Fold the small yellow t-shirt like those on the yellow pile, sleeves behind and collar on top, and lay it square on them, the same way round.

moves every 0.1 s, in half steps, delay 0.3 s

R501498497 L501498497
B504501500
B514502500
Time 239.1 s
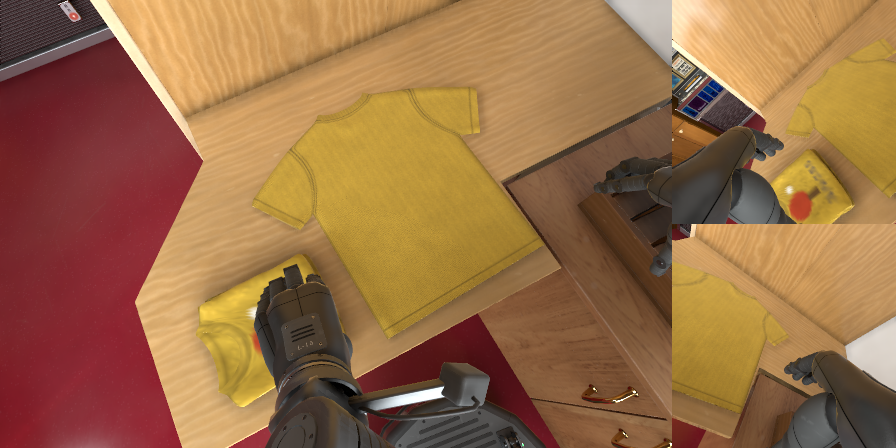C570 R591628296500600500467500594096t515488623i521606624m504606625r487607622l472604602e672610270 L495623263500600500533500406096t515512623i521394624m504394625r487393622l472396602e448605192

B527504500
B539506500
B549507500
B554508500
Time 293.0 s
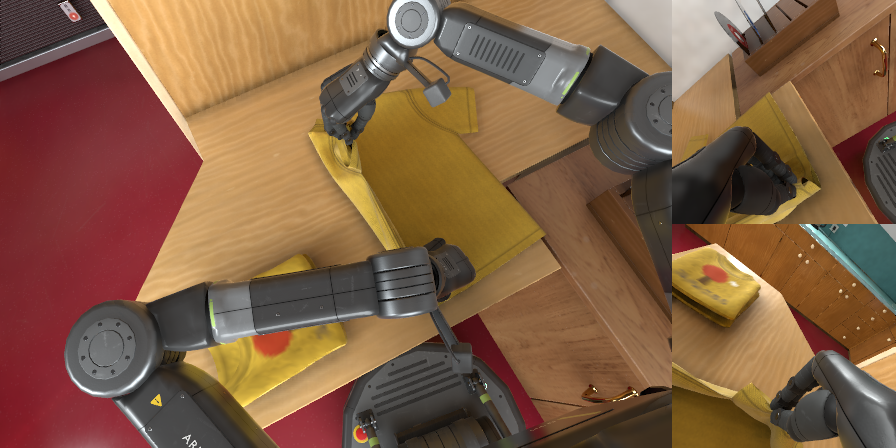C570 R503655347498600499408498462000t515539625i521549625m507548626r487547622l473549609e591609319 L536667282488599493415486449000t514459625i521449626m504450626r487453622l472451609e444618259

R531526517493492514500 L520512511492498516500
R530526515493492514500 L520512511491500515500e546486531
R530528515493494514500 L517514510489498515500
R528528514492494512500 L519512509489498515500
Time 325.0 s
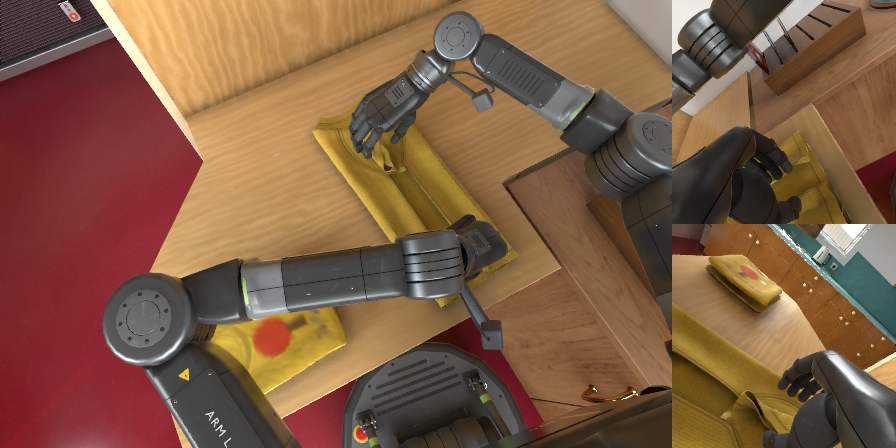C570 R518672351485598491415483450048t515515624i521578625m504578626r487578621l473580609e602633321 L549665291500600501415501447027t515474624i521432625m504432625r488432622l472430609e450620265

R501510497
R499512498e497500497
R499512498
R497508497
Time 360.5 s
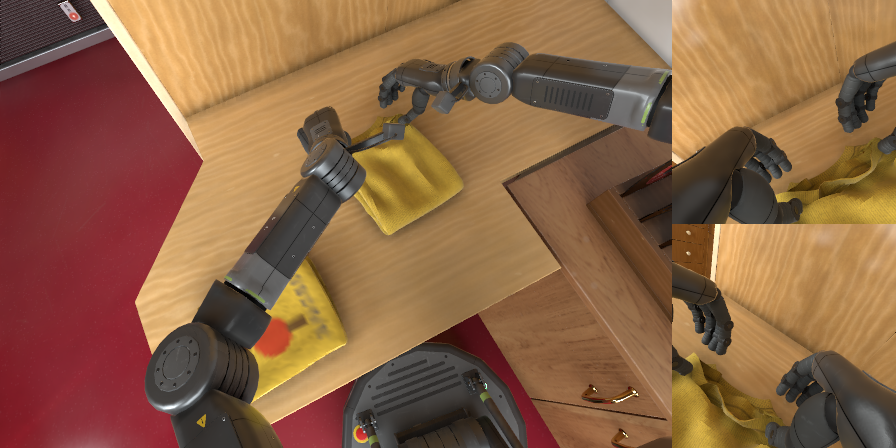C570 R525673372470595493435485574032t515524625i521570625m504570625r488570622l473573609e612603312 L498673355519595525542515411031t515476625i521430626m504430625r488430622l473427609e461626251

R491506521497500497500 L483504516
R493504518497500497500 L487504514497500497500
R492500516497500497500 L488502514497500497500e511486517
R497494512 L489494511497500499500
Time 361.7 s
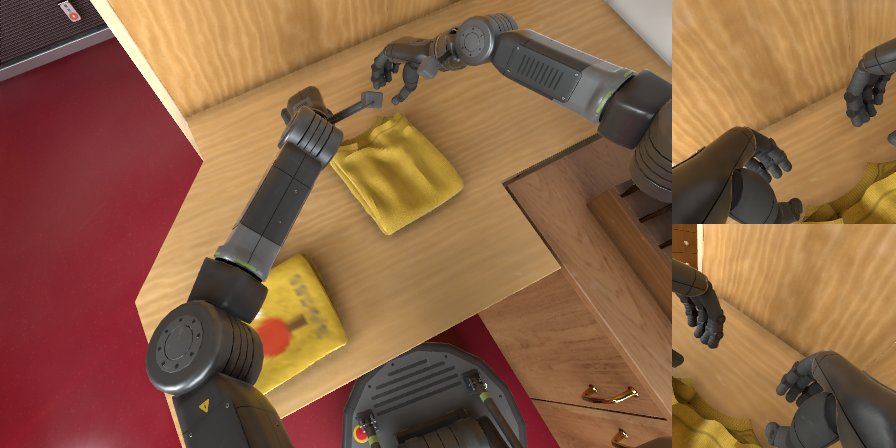C570 R522669380474596488434491575032t515524625i521570625m504570625r488570622l473573609e599606310 L492669362521596519542509410031t515476625i521430626m504430625r488430622l473427609e463620256

L505488491
hold
hold
hold
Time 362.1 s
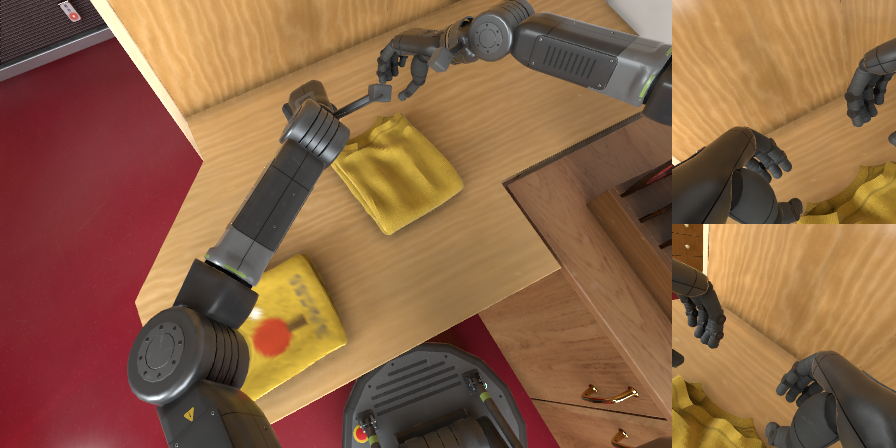C570 R524661377474596488435491575032t515524625i521570625m504570625r488570622l473573609e608598312 L494661358521596520542509410031t515476625i521430626m504430625r488430622l473427609e460618254

R502496490t500499500i500501501m500502501r500502499l500501500 L505496491t500501500i500499500m500498500r500498500l500498500
R506494482502498499500m500502501 L509494485
R513492473i500501500m500501500r500502500 L516494476499502503500l500499500
R518492464504496498500t500499500l500501500 L521494467t500501500
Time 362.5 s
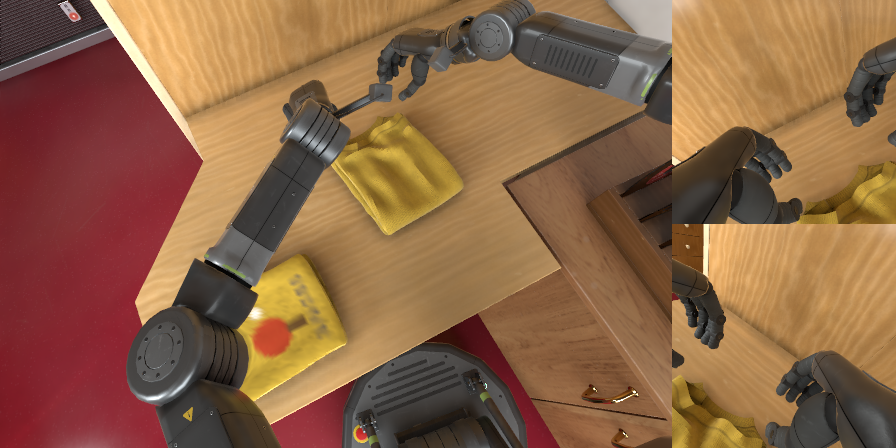C570 R524661377474596488435491575032t515524625i521570625m504570625r488570622l473573609e608598312 L494662358521596519542509410031t515476625i521430626m504430625r488430622l473427609e460618254

R524494453504496498500 L527494456500504504500e486500487
R526494448504496498500 L531494450500504504500e483500485
R527494445504494498500 L533494449500506504500
R527496445504494498500 L533496449499506503500
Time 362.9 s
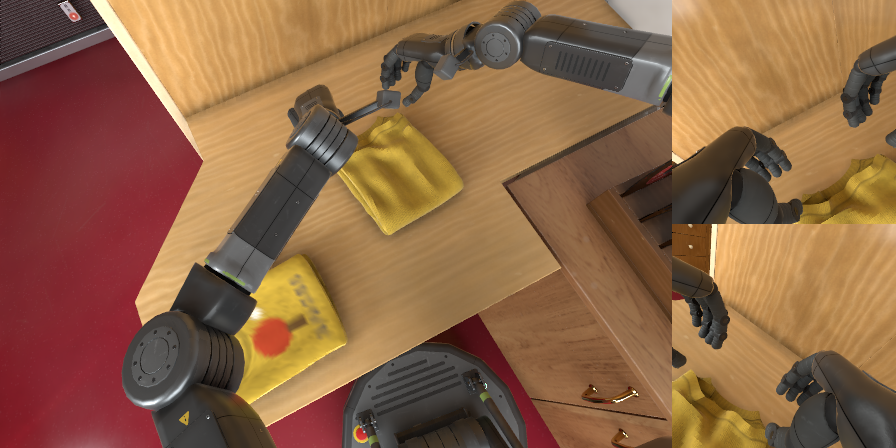C570 R526661372474596489433491574034t515523625i521571625m504571625r488572622l472573609e614595313 L497661354521596519541509409033t515477625i521429626m504428625r488428622l473426609e458619253

R527496445504494498500e534460494 L534496451499506503500
R529498445504496498500e532460493 L535498448500504504500
R531500444504496498500e542480491 L537498448500504506500
R532502443504498500500e552502489 L537500448502502506500
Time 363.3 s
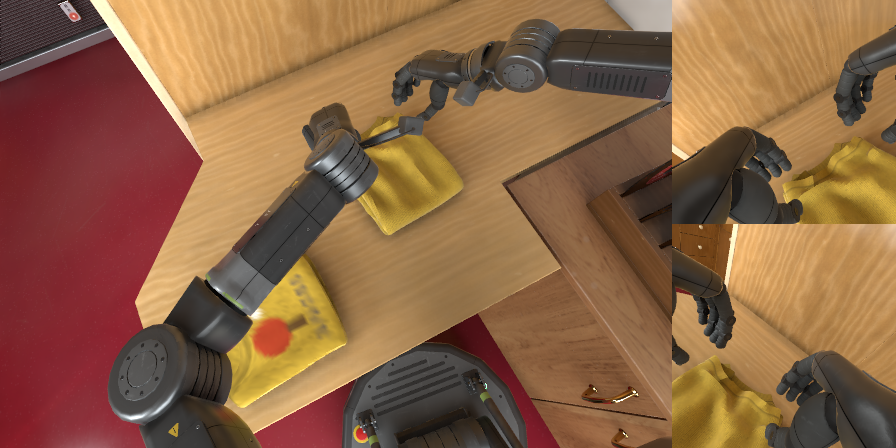C570 R531660362476597491431489571034t515522625i521571625m504571625r488572622l472574609e623588312 L503660344518597518538510408034t515478625i521429626m504428625r488428622l473426609e455620250

R532502443504498500500e555516487 L537502450502502506500
R531504446507498501500 L537504450504502505500
R531508446507496501500 L537506448504502505500
R530508448507496501500 L535510448502502506500
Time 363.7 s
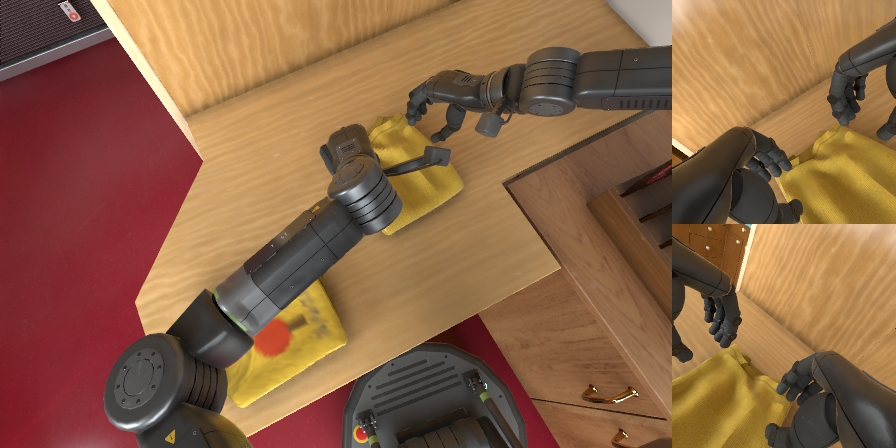C570 R537660352476597494429487569034t515522625i521571625m504571625r488572622l472574609e631583310 L510660334515597519535512407034t515478625i521429626m504428625r488428622l473426609e454621247

R528510449505498502500 L532512452502504506500
R527516452505498502500 L532516456504504505500e506514498
R522522460505498502500 L525522461504502505500
R516526467504498500500 L522526469504502505500
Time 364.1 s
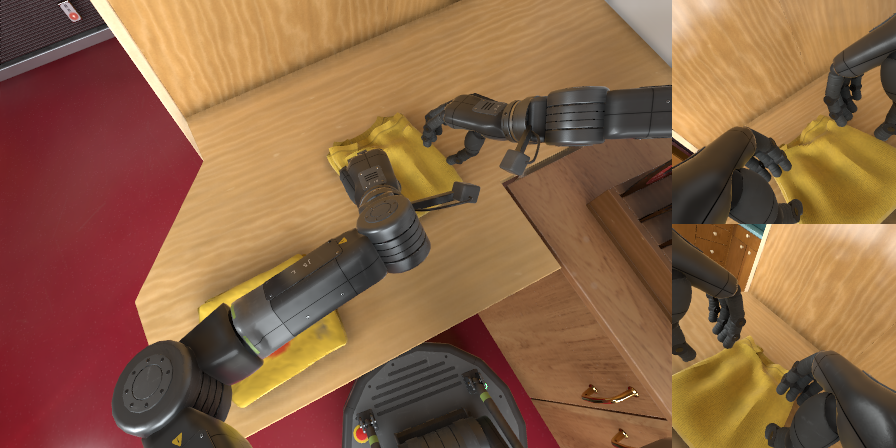C570 R543662342476597498428483567034t515522625i521571625m504571625r488572622l472574609e643589307 L517662325512597521534516407034t515478625i521429626m504428625r488428622l473426609e454625245

R511522476504498500500 L514522477
R507516482 L509516485
L504506490
L502500495501500502500
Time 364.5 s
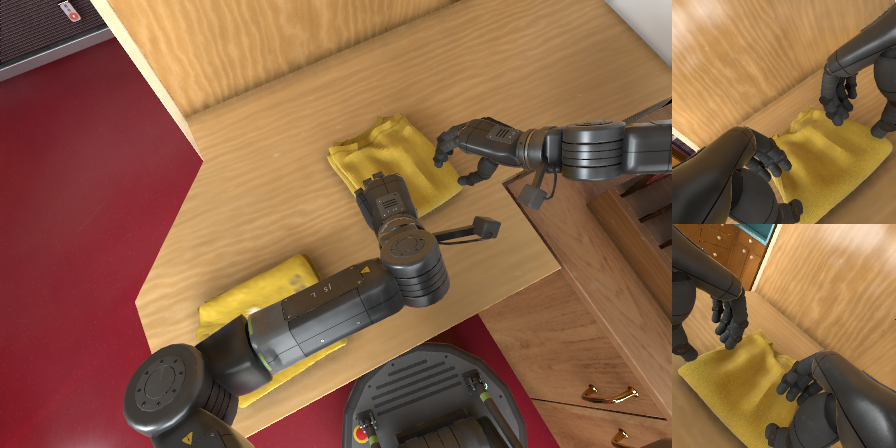C570 R548666334474597501428480566034t515522625i521571625m504571625r488572622l472574609e650596303 L522666317509597524531520407034t515478625i521429626m504428625r488428622l473426609e456628244

R499498498
L499498498
hold
hold
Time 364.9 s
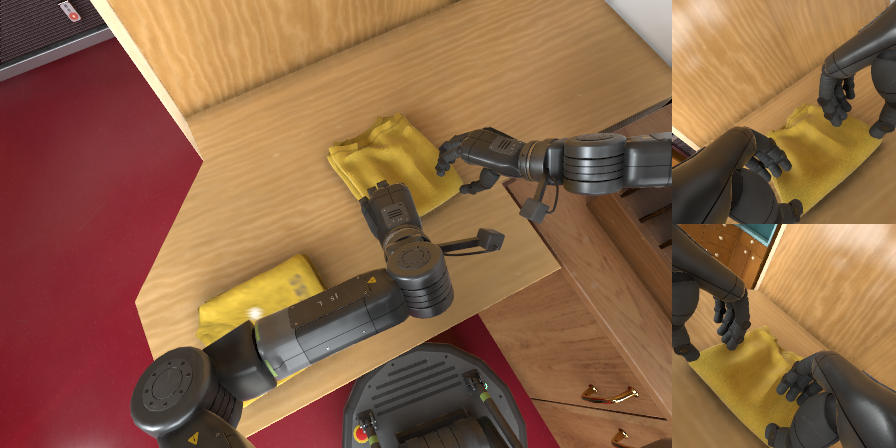C570 R549668332474597502427479565034t515522625i521571625m504571625r488572622l472574609e652598302 L524668315509597524531520407034t515478625i521429626m504428625r488428622l473426609e456630244

hold
R498498496
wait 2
R499504498 L497504499
R499510498 L497510499502502499500
R499518498501500502500 L497518499
R499520498 L497522499
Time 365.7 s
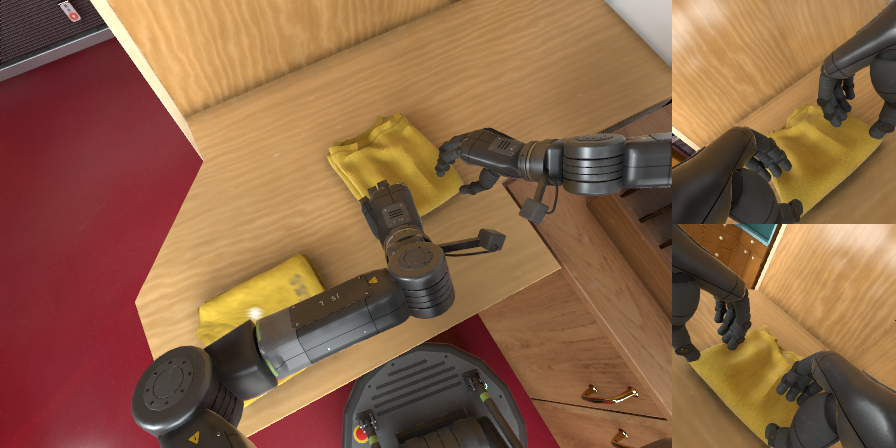C570 R549668332474597502427479565034t515522625i521571625m504571625r488572622l472574609e651598302 L524668315508597524531521407034t515478625i521429626m504428625r488428622l473426609e457630244

R500522500501502502500 L496524500
R500522500e497514499 L496524500502502499500
R501524497503502501500 L496524500
R501522497 L497524497503502501500
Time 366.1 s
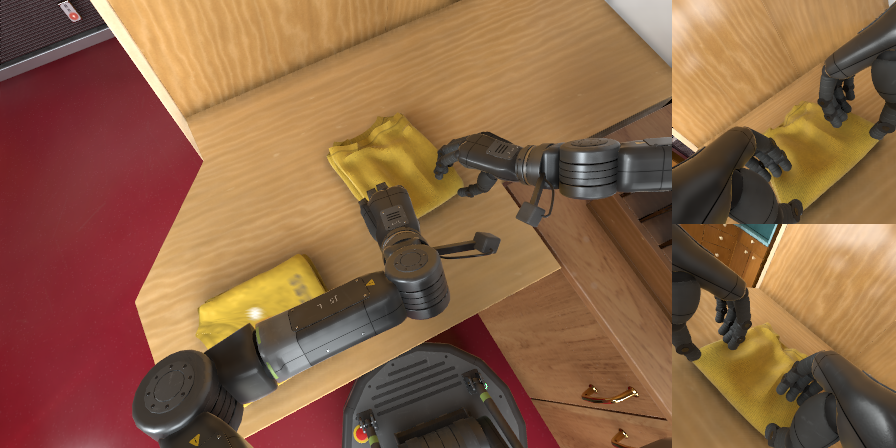C570 R549672332474596502427479565034t515522625i521571625m504571625r488572622l472574609e651601302 L523672316509597525530521407034t515478625i521429626m504428625r488428622l473426609e456631243

R499520498 L497520499
R500514500 L497514499
R499508498
hold
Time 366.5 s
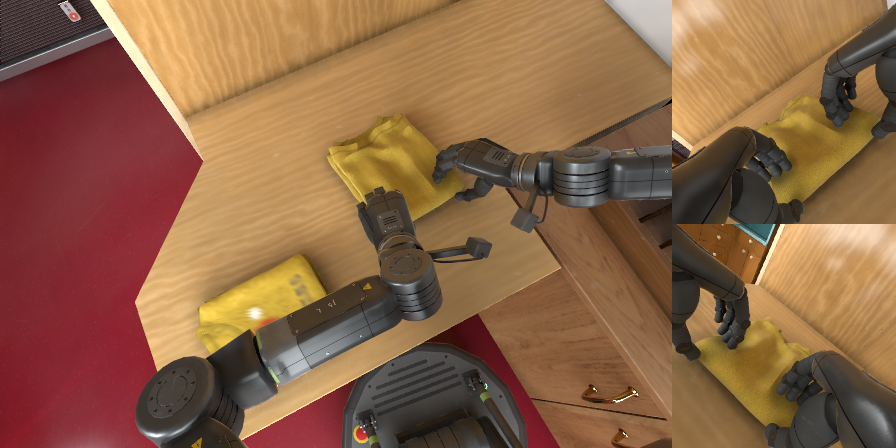C570 R549677332473596503428478566034t515522625i521571625m504571625r488572622l472574609e651605301 L523677316509596525529522407034t515478625i521429626m504428625r488428622l473426609e456633241

hold
hold
hold
Rm500501500
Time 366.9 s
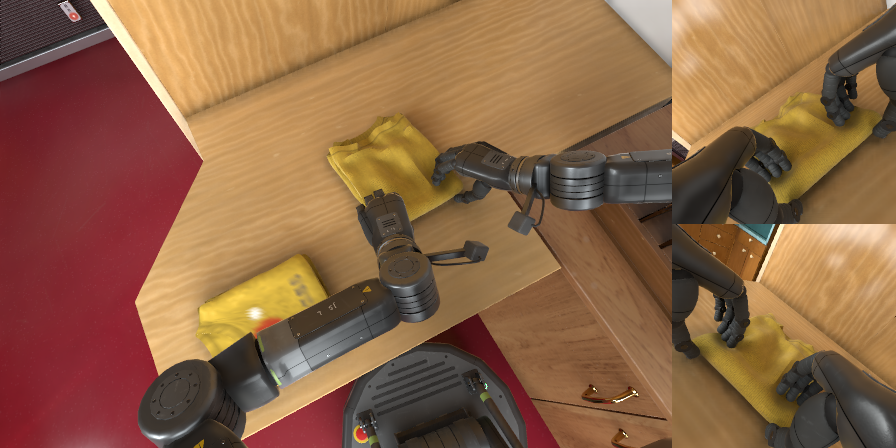C570 R549679332473596504428477566034t515522625i521571625m504571625r488572622l472574609e651607301 L522679316508596526529522407034t515478625i521429626m504428625r488428622l473426609e457634240

R499500498 L500500500
R497502499 L500502500
R497504499 L500504500r499500500
L499504498
R499504498 L500504500
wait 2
